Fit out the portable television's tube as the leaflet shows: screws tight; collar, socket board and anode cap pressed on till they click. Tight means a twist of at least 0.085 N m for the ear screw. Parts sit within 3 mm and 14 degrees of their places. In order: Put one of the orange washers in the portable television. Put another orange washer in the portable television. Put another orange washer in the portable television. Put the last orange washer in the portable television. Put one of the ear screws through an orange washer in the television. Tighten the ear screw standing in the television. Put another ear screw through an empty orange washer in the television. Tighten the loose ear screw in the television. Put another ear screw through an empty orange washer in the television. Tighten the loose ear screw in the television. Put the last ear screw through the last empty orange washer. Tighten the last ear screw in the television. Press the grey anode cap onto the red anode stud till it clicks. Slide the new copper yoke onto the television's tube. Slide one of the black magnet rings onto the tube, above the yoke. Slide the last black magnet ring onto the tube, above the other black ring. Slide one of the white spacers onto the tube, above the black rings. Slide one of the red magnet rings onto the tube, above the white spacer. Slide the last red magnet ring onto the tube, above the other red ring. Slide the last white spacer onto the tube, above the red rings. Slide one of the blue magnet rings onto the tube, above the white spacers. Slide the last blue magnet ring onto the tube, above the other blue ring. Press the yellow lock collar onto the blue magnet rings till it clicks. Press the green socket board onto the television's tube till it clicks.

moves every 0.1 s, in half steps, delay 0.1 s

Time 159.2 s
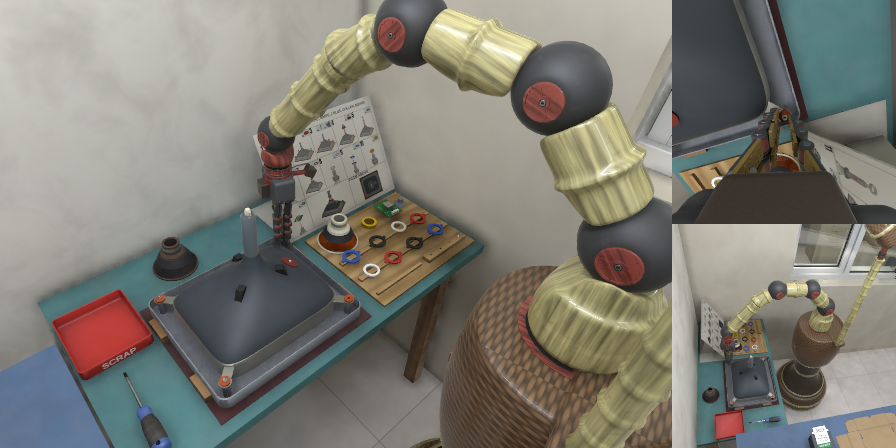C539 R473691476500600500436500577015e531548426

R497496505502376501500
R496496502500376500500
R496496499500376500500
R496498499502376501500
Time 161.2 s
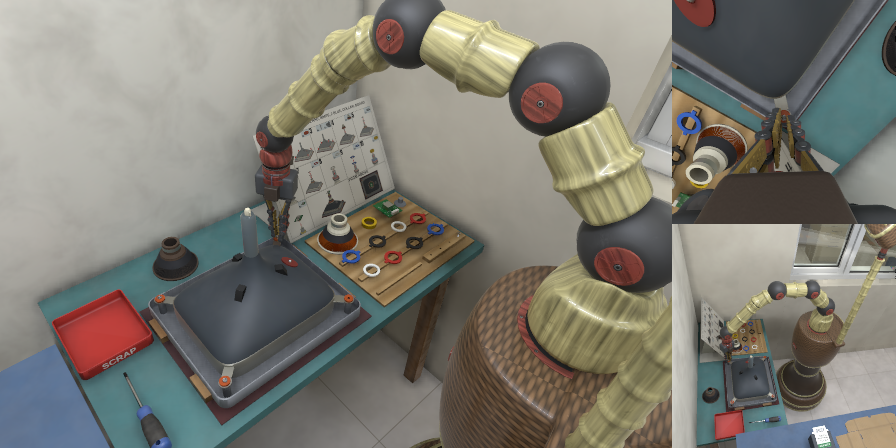C539 R473691477500600500414499550008e530548426

R508496496497626501500
R507498493498626499500
R506498492497626501500
R503498492499624502500
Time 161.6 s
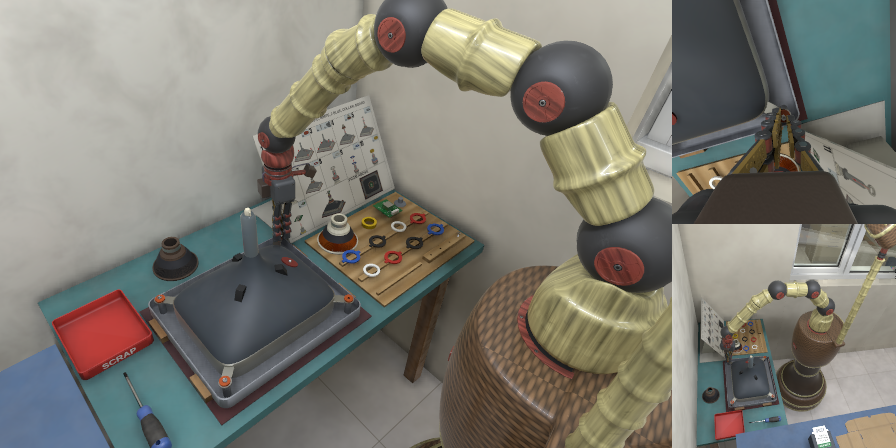C539 R473691476500600500474500597008e531548426

R501498491499624502500
R498498492498626499500
R498498492497626501500
R497498493499624502500
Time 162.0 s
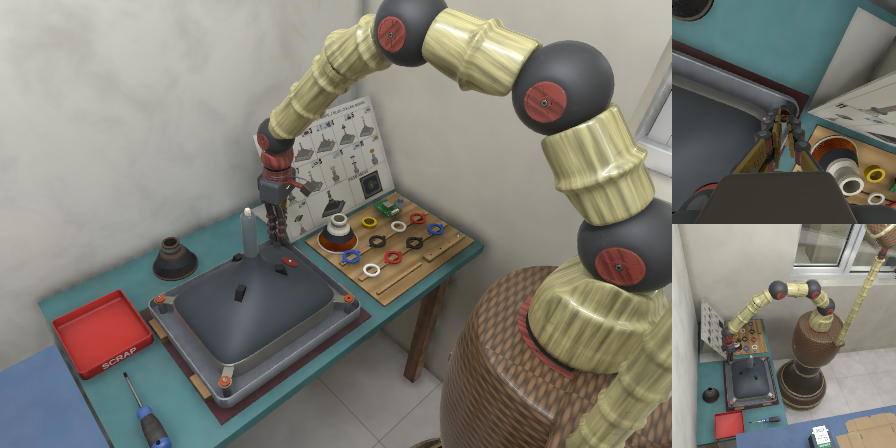C539 R473691474500600500567500574008e530547425

R496498495499624502500
R495498497499626502500
R494498498499626502500
R494498498499626502500
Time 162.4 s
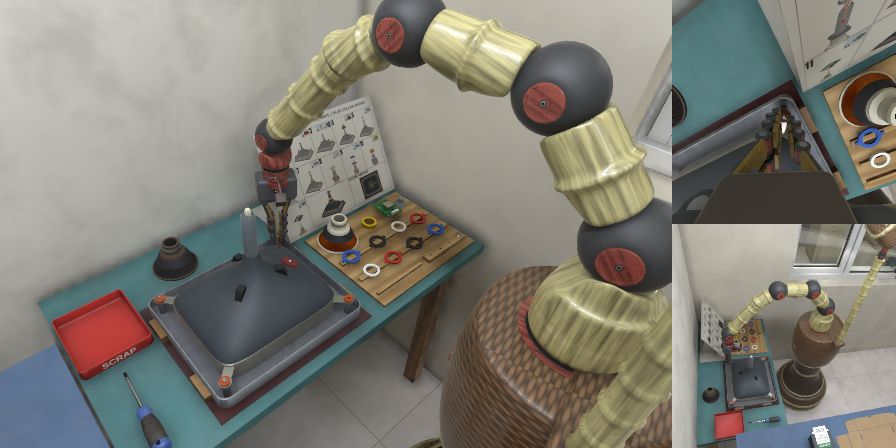C539 R472691474501600500600499507008e530548425

R494498501499626502500
R496498502499624502500
R495498504499624502500
R497498505500624500500
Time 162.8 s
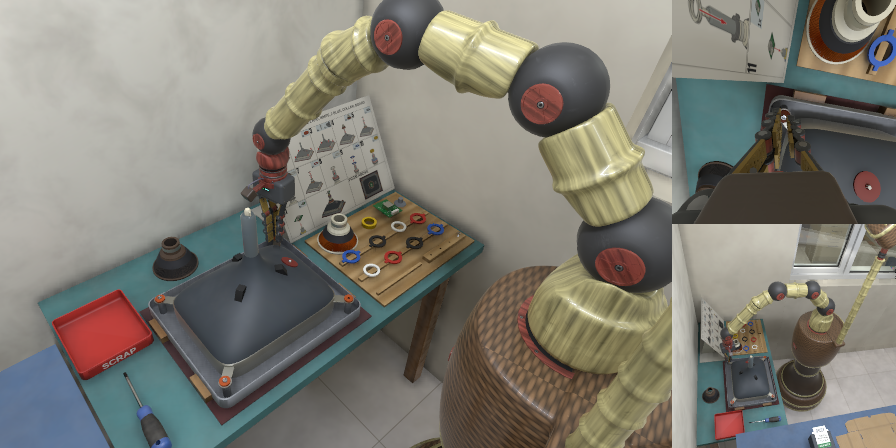C539 R471691474500600499560499420008e529549425

R498498506500626500500
R501498506502626501500
R503498507501626503500
R504498505499616502510
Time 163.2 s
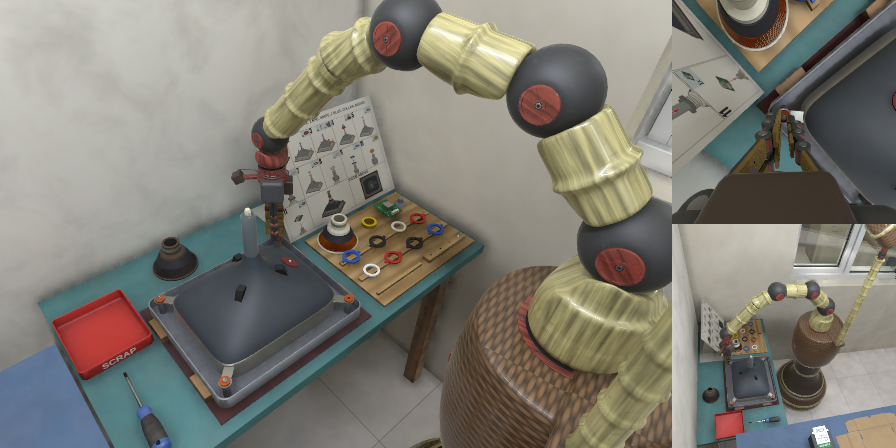C539 R470691476500600500486500401008e529549426

R503498502500576500507
hold
hold
hold
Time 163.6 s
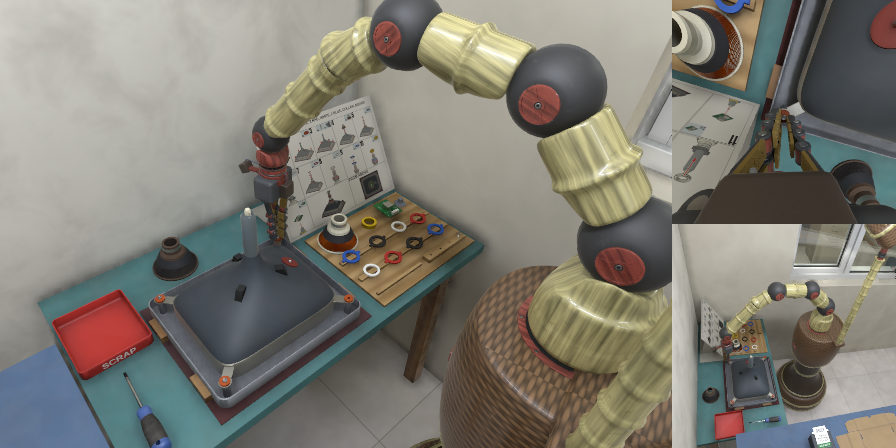C539 R470691476500600500454500411012e529549426

R503500499
R503500499500492500500
R501498498500452500500
R502498494500406500500
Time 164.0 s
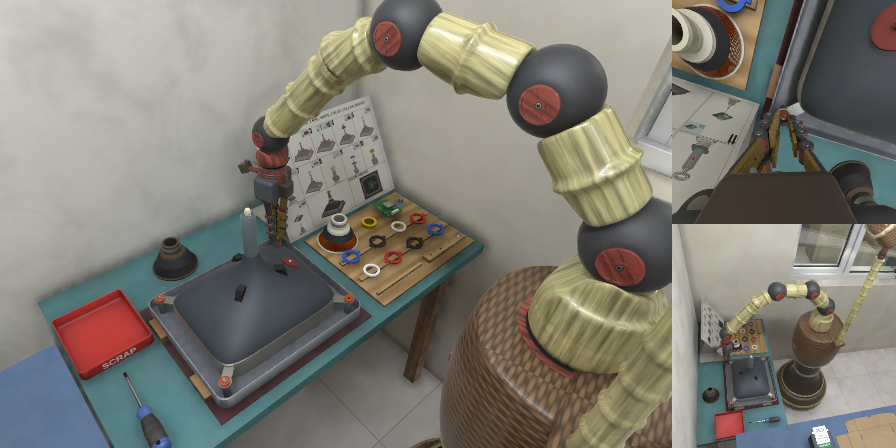C539 R470691476500600500465500406015e529549426

R503498492500378500500
R504498491500374500500
R506498492502374501500
R506498494502374501500
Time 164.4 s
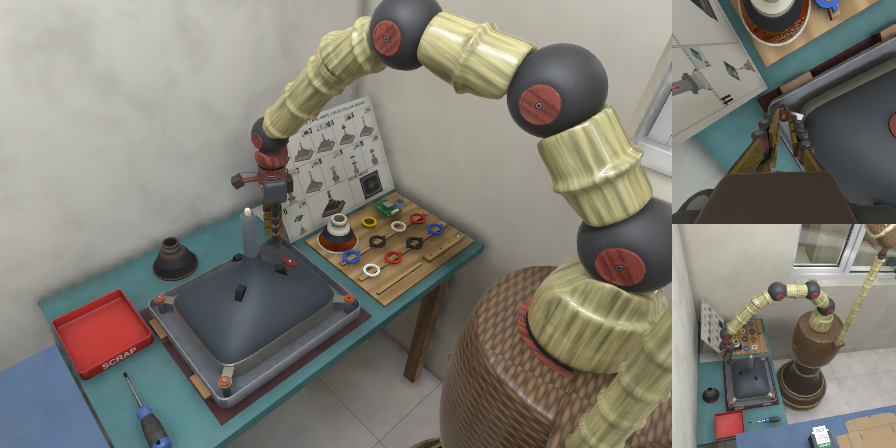C539 R470691474500600500559500419015e529548425

R508498496500376500500
R508498498500376500500
R510498500500376500500
R509498501500374500500
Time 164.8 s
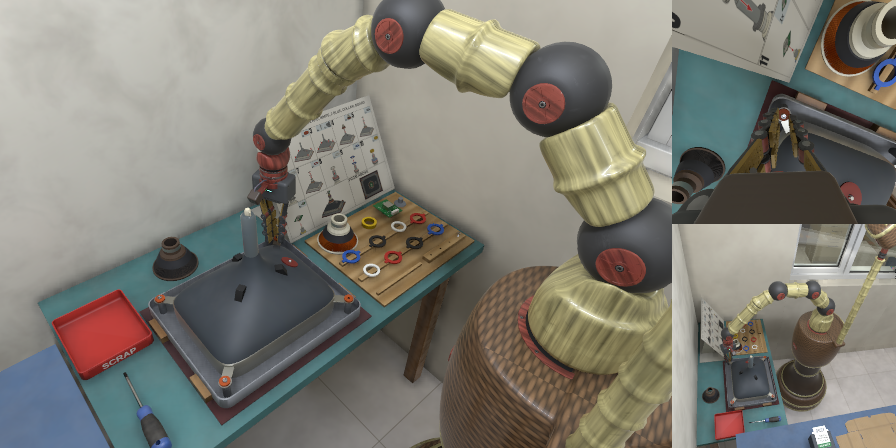C539 R472691473500600500599500483015e530548425

R508498503500374500500
R508498503502376501500
R508498506502376501500
R508498506502374501500
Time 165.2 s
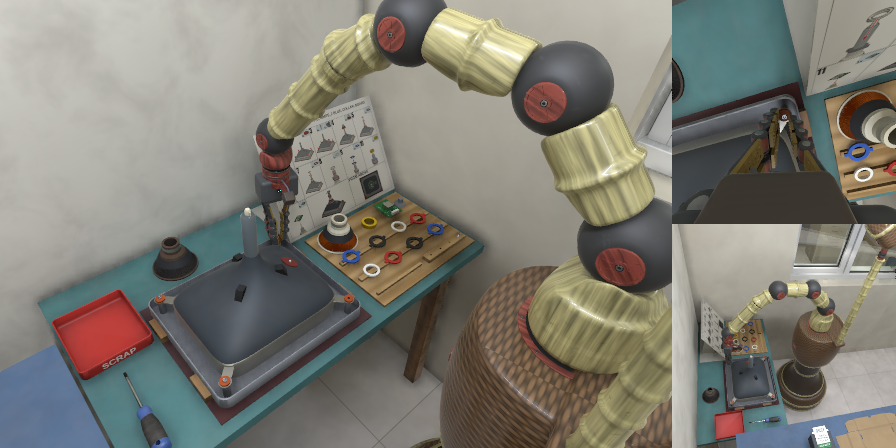C539 R473691474500600500576500565015e530547425

R507498504500374500500
R504498505502376501500
R502498508503376499500
R500498507503374499500
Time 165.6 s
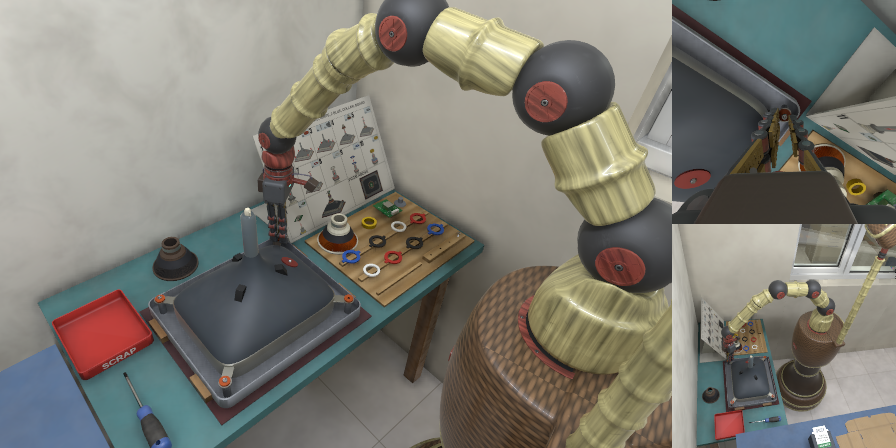C539 R474691476500600500486500599015e531547425

R498498506500374500500
R500498507500376500500
R500498507502376501500
R498498503502376501500
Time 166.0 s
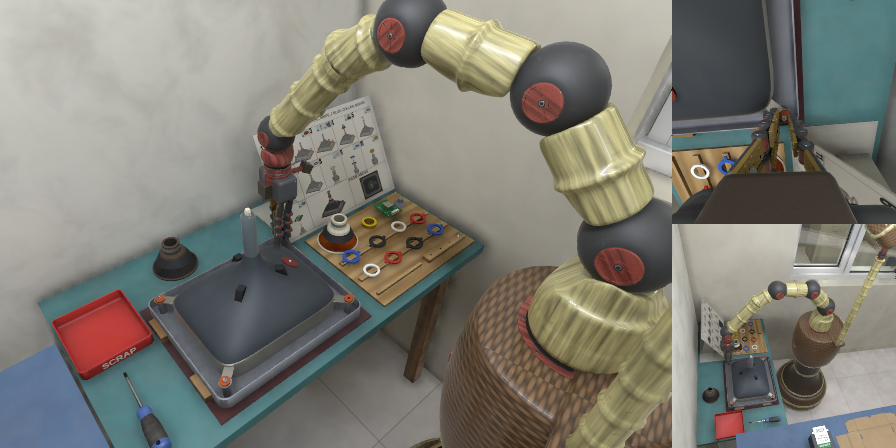C539 R473691477500600500414500552015e531548426

R496498502503374499500
R494498501503374499500
R494500498502376501500
R495500497500384500485
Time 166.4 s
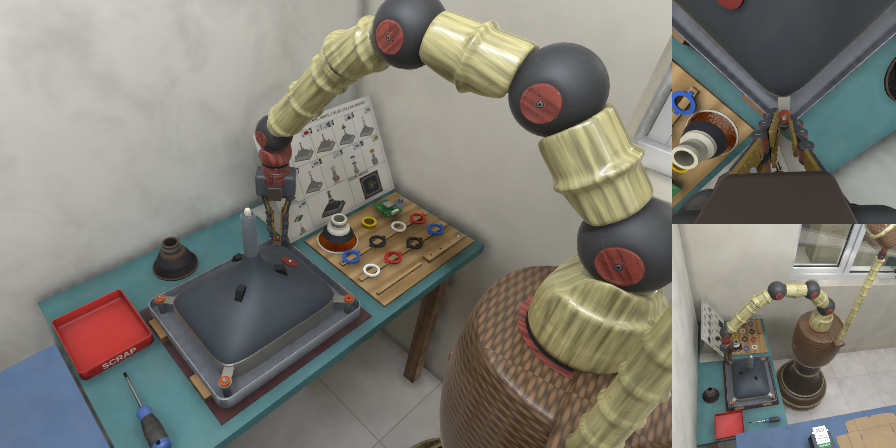C539 R472691477500600500403500477015e530549426

R498500499500424500500
hold
hold
R500500500500500500500
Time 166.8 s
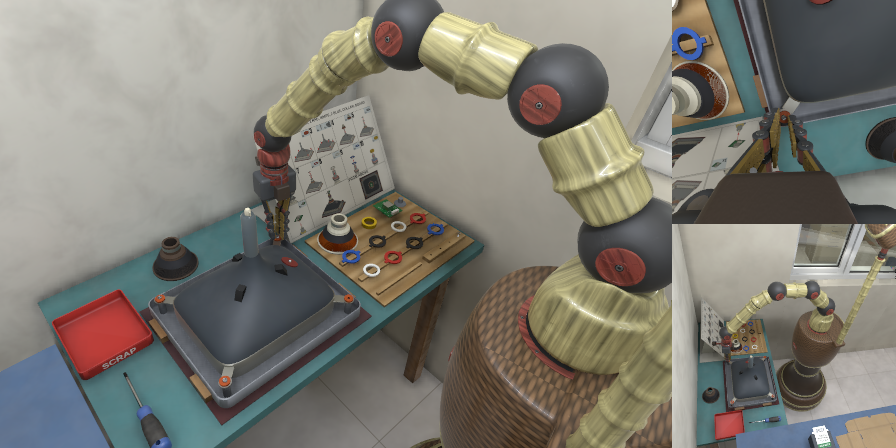C539 R471691477500600500416500446009e529549426

hold
hold
hold
hold
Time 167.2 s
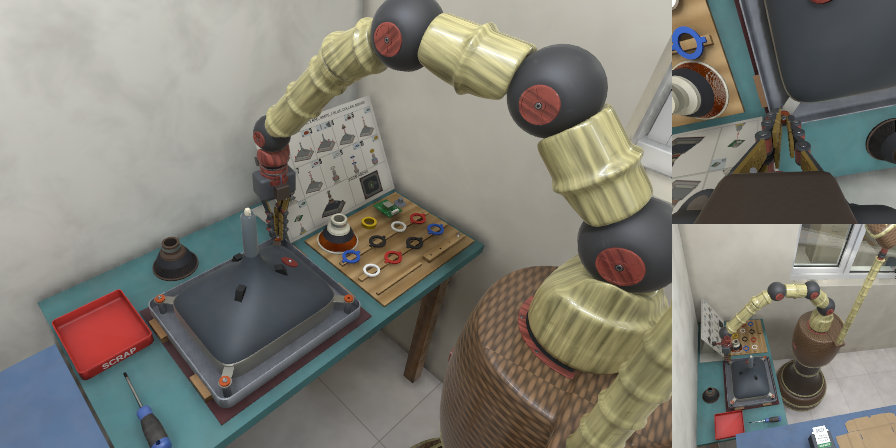C539 R471691477501600500416500446008e529550426

hold
R504498501502550501500
R507498500501598503500
R509498501499622502500
R508500498498624499500
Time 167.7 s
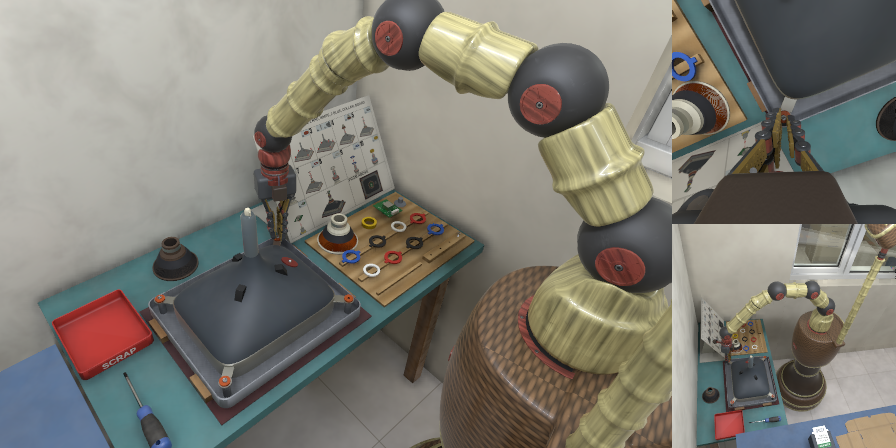C539 R472691477499600500400499497008e530549426

R508498498498624499500
R508498496500622500500
R508498496500622500500
R506498494500622500500
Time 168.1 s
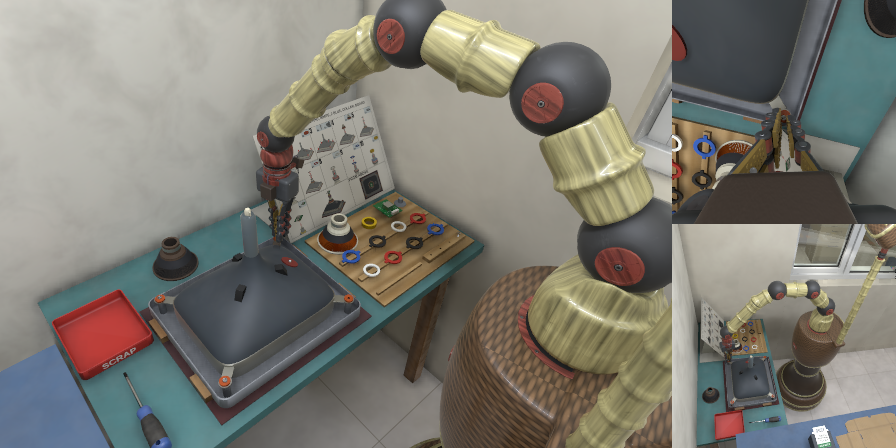C539 R473691476500600500433500574008e530548426

R504500493499624502500
R503500492499624502500
R503500492497624501500
R501500491497622501500
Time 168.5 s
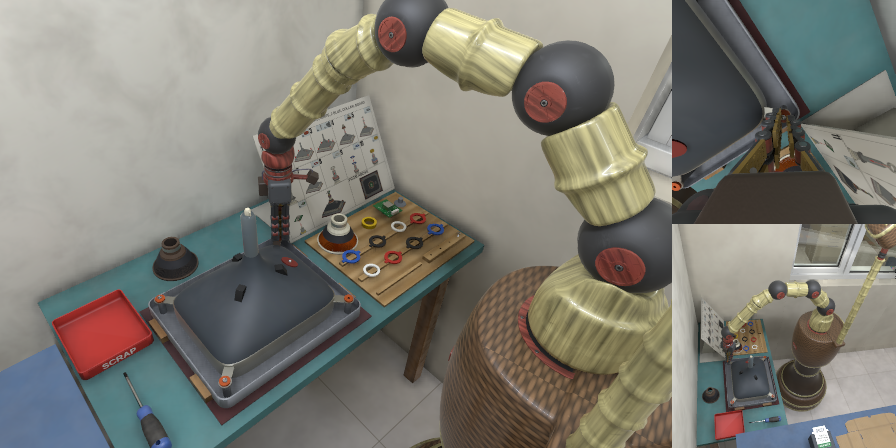C539 R473691475500600500514500599008e530548425

R500500493499622502500
R497500493499622502500
R497500493497624501500
R496500495497624501500
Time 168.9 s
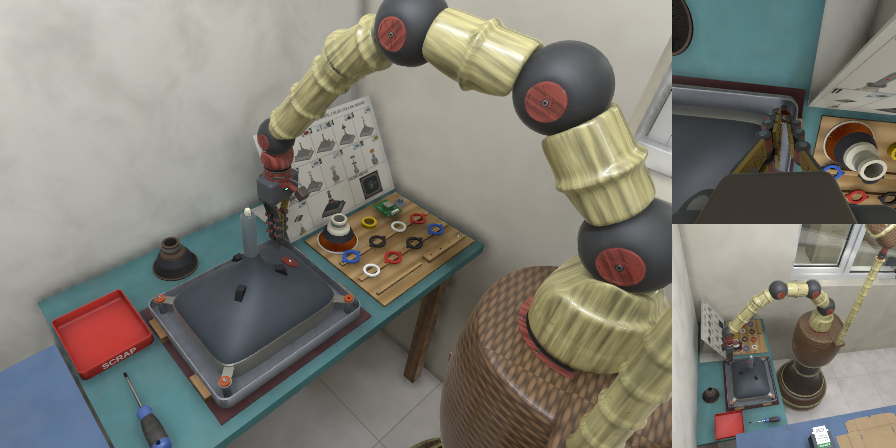C539 R473691474500600500578500562008e530548425

R495500497499622502500
R494500498500622500500
R496500499499622502500
R494500501499624502500
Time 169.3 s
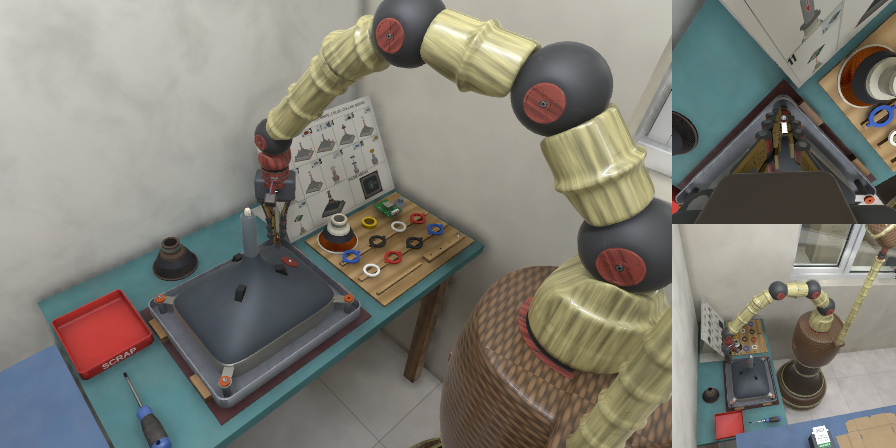C539 R471691474501600500595499470008e529548425

R496500502499624502500
R497500505499624502500
R498500506499622502500
R499500504499622502500
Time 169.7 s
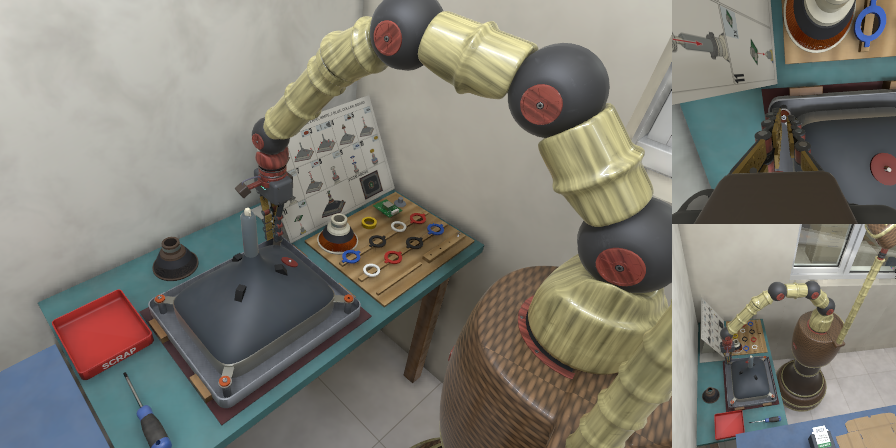C539 R471691475500600500548500412008e529549425

R501500506500624500500
R503500507500616500510
R503500502500574500507
R504500501502530501500
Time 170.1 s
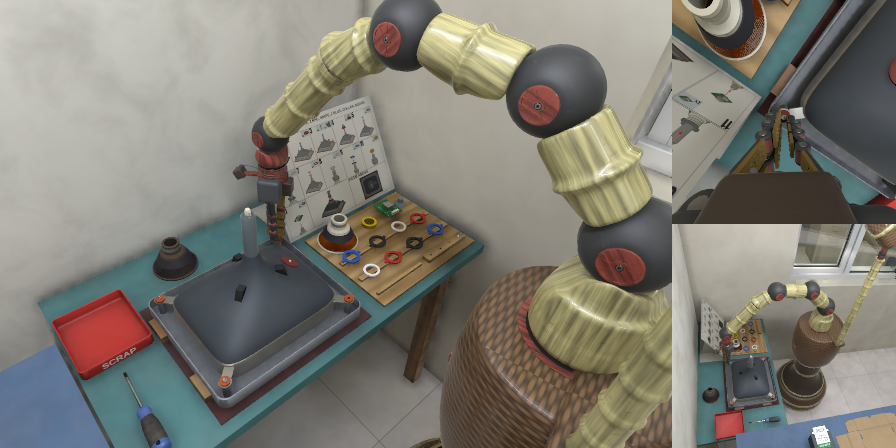C539 R470691476500600500466500406008e529549426

hold
hold
hold
hold
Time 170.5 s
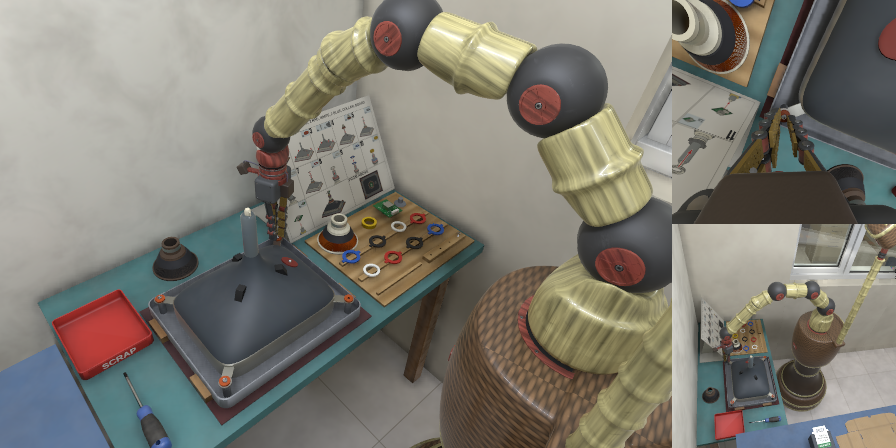C539 R470691476500600500463500407014e529549426

hold
R508478498500496500500
R519456501500492500500
R550444507500476500500
R586450515500458500505
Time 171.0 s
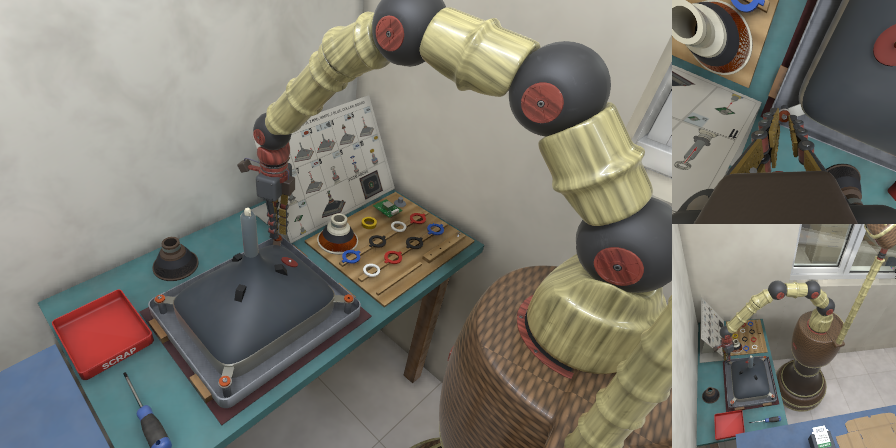C539 R472686476500600501467500406015e533543425

R610464519500446500500
R614472521500444500500
R616482518499442497500
R615486519499442497500
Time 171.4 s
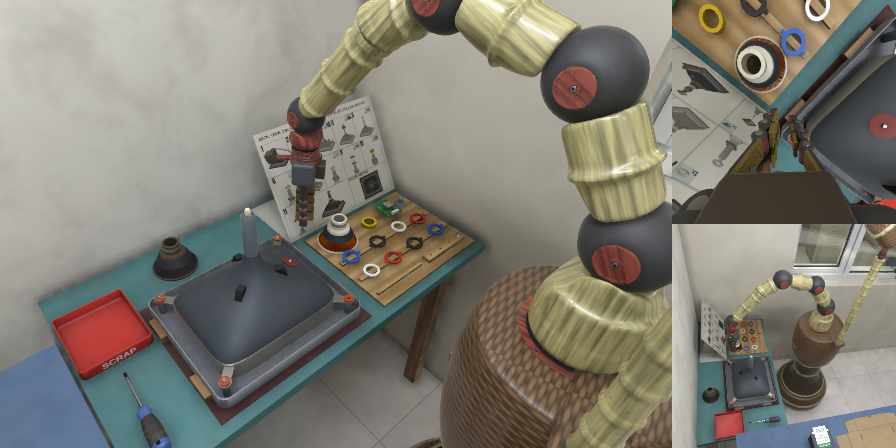C539 R497679480499600500508500400020e546532426

R615492519499442497500
R616494521501442498500
R617498519501442498500
R617500516501442498500
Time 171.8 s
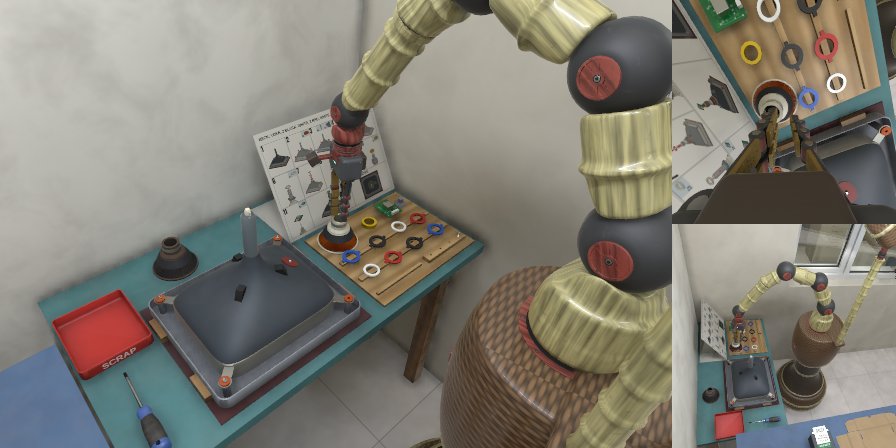C539 R518678484499600500543500410020e559527429

R616504518501442498500
R616506518501442498500
R616506518499442497500
R616506518499442497500
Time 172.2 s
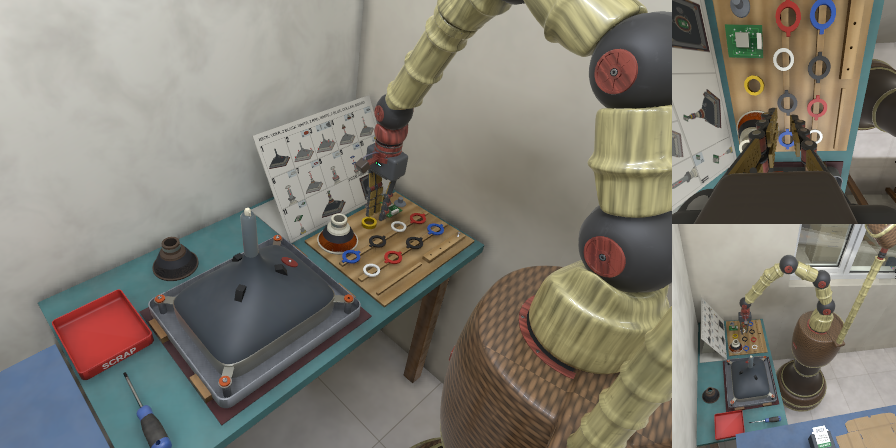C539 R542680488499600500576501435020e571525432

R614508517502442497500
R613506518502442497500
R614506517501442498500
R616506518501442498500
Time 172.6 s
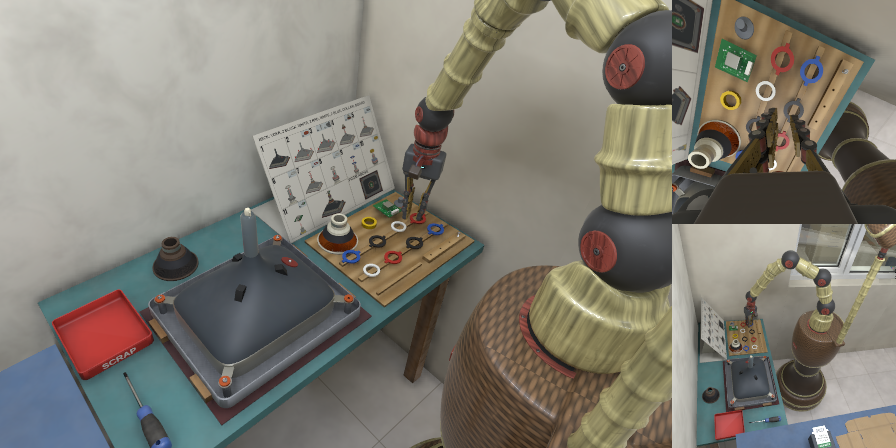C539 R568682492499600500597501476020e583525436

R616508518501444498500
R610508516502446497500
R590520513502454497500
R565530510502466497500
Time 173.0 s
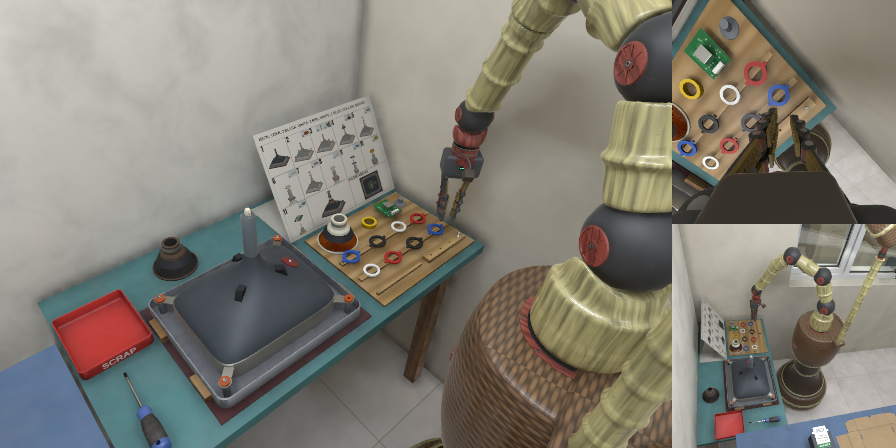C539 R588684495499600500600501510020e595527439

R534534506499480497500
R513528502
R501514498
hold
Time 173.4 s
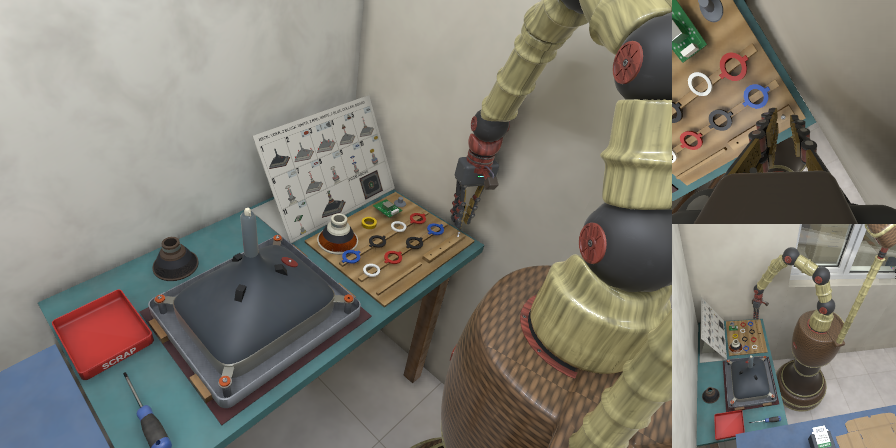C539 R595691496500600499598501522020e598531443

hold
hold
hold
hold
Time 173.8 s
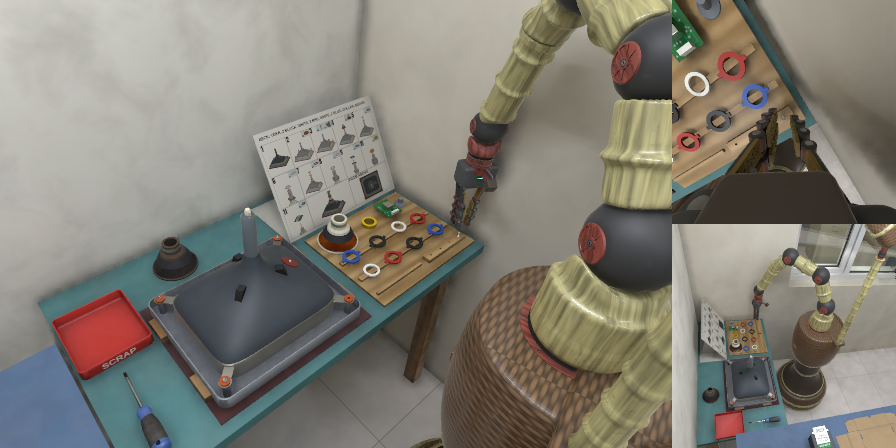C539 R595691496500600499598500522020e598531443

R498496499
R497496498
hold
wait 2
R501516496
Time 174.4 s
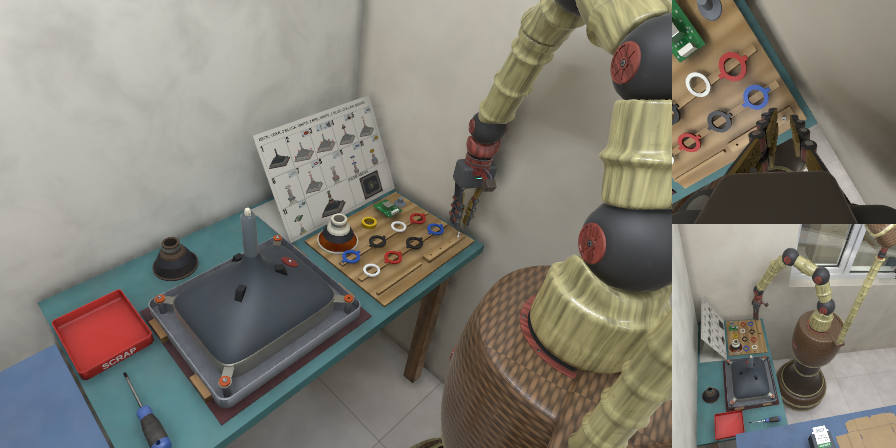C539 R594691496500600500598500522020e597531443

R501532496
R502538494
R501526498
hold
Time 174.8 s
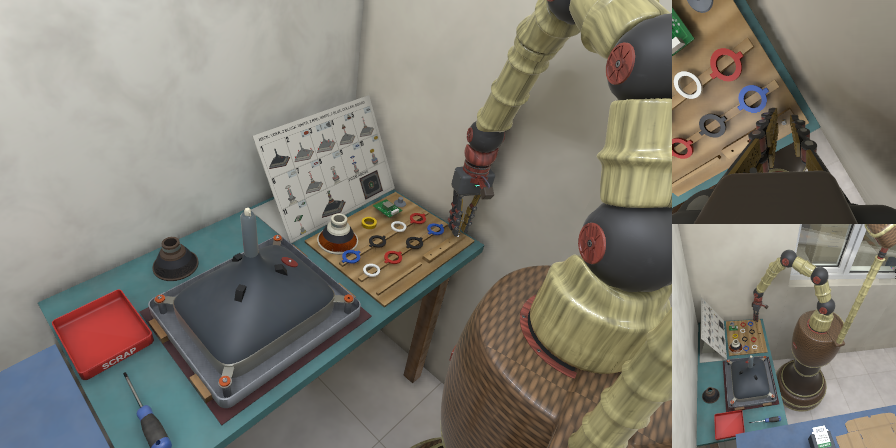C539 R594698496500600499598500522020e597536446

R499500497
hold
R499498497502500501480
R501498498
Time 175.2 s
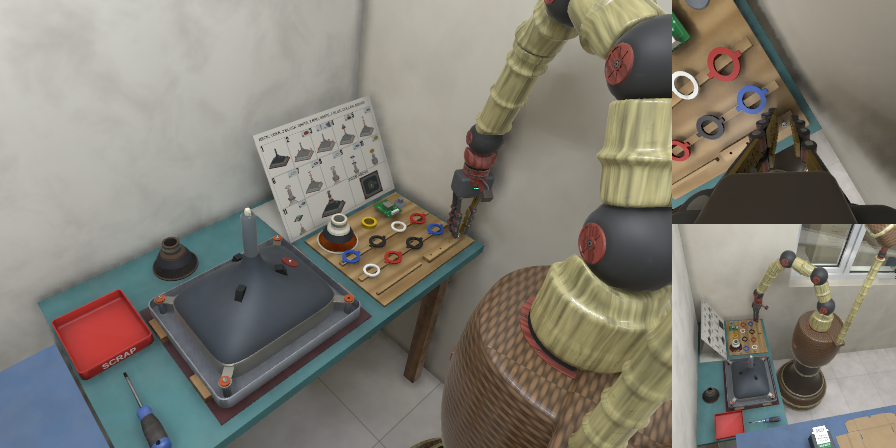C539 R594699496500600500598500522020e597536446

hold
hold
hold
hold
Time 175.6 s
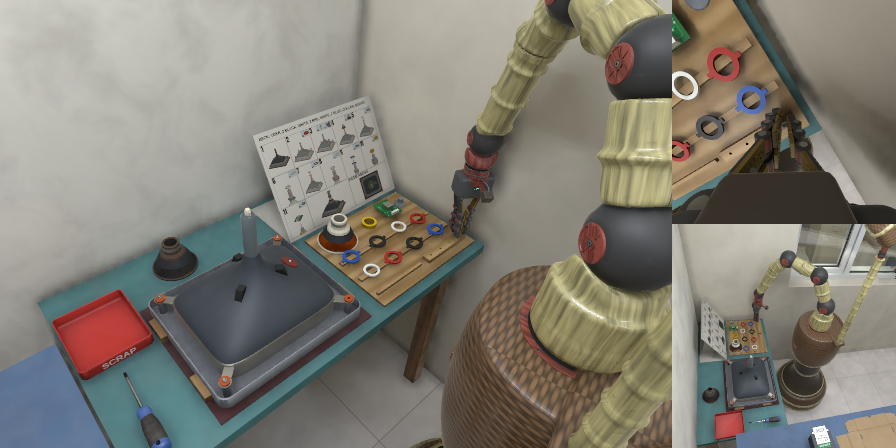C539 R594699496500600500598500522008e597536446

hold
hold
hold
hold
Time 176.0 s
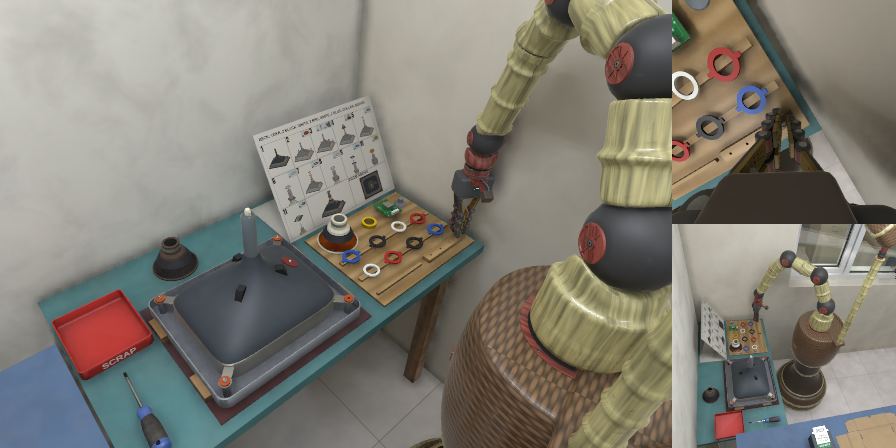C539 R594699496500600500598500522008e597536446

R499484497
R498470496
R493454493500494500500
R482450480500486500500
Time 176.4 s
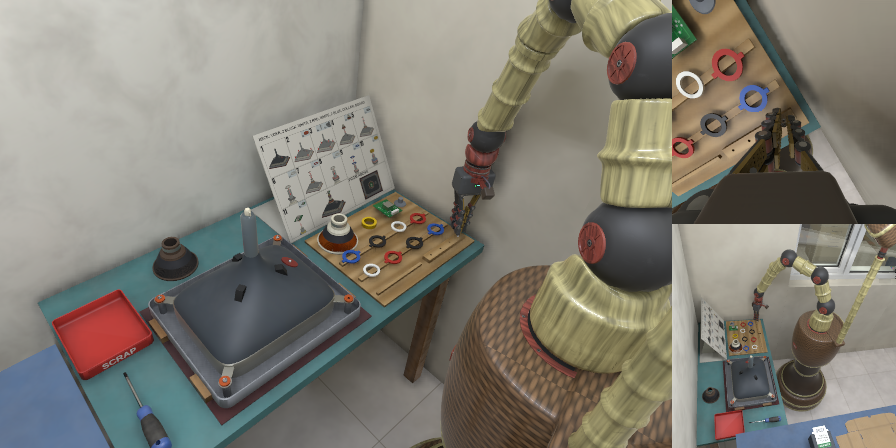C539 R594694495500600500597500523008e597533444

R457454457500468500500
R431466434498452499500
R416474421498442499500
R411478421500438500500
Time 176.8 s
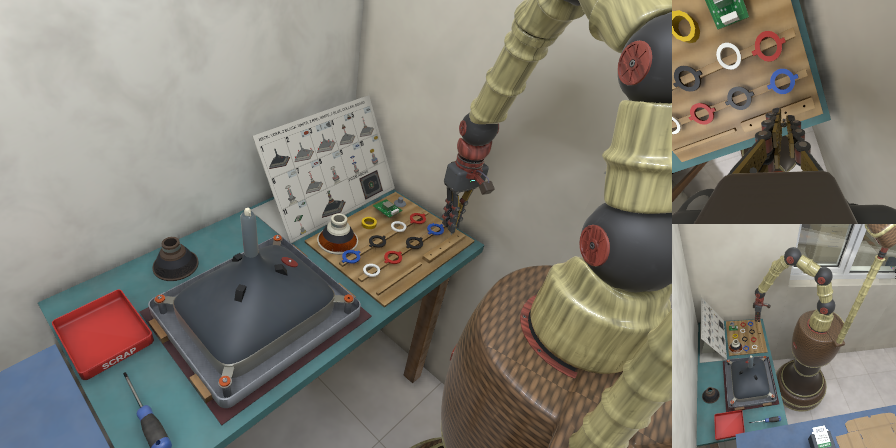C539 R581687484501600500586499551008e589525435

R412480419499438502500
R413482417499438502500
R412482419499438502500
R412482419499438502500
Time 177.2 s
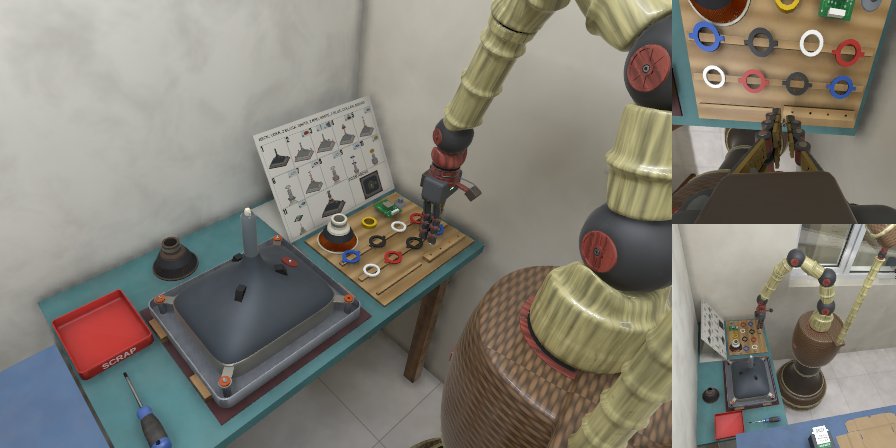C539 R563683468501600501556499583008e579519425

R412482419499438502500
R412482419499438502500
R411480418499438502500
R411482418497438501500
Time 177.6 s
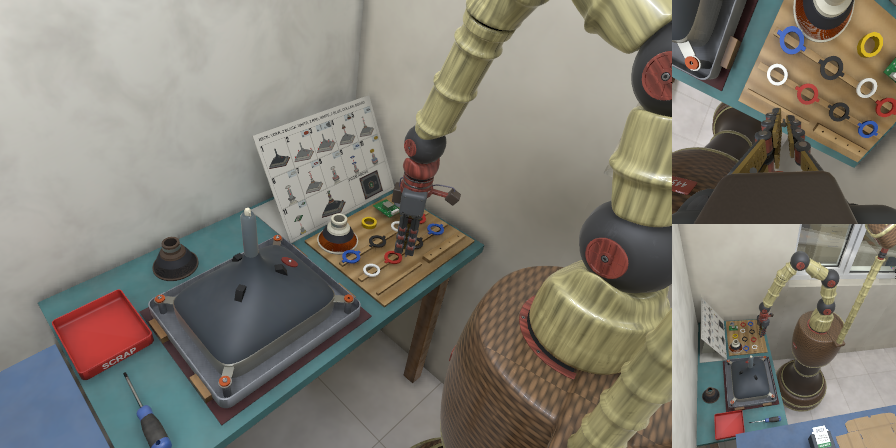C539 R543679450501600501510499599008e569515414

R412482419496438502500
R412482419496438502500
R412480419498438503500
R416484421499440502500
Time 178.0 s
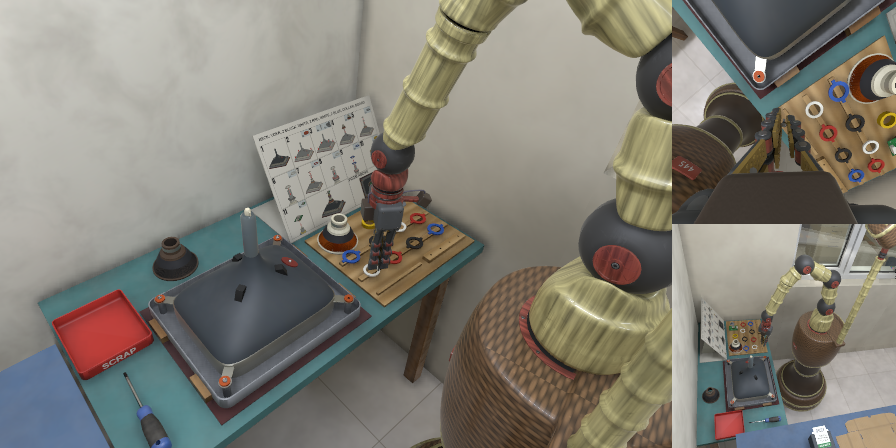C539 R527677436501600501472500596008e560513403

R428500435499448502500
R444516450499460502500
R469526474498478503500
R490526491
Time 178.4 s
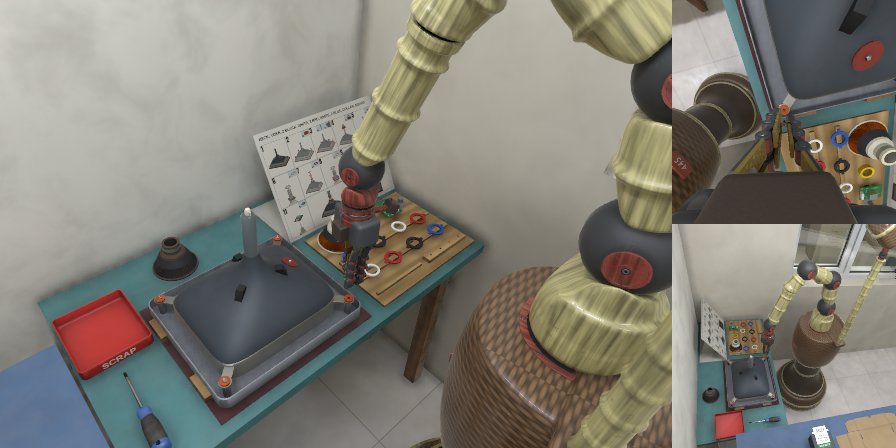C539 R515679425501600501445500584008e553515398

R500514500
hold
R502498501500500500500
hold
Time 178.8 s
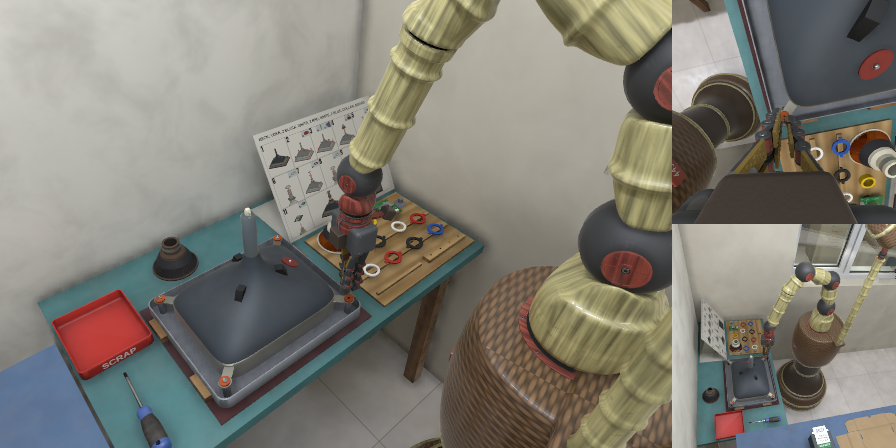C539 R515681425500600500445500584008e552517399

R502500501
R502504501
R503512502
R502516501
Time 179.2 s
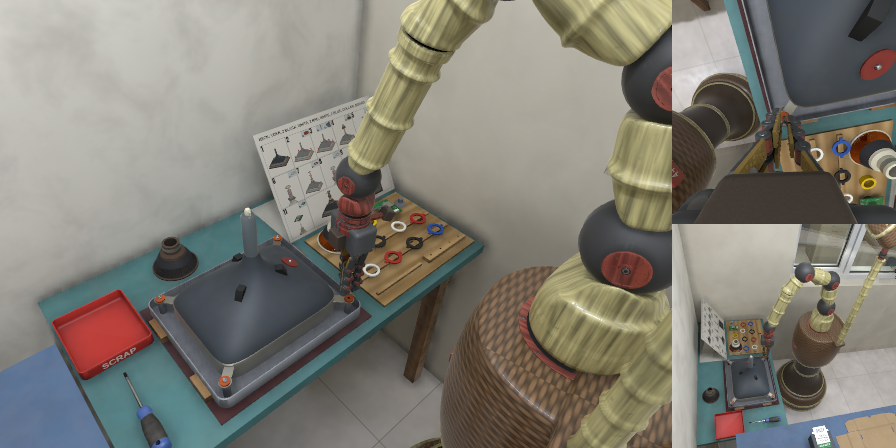C539 R515684425500600500445500584008e550518400

R503514499
R503512499
R503512499
R502512501
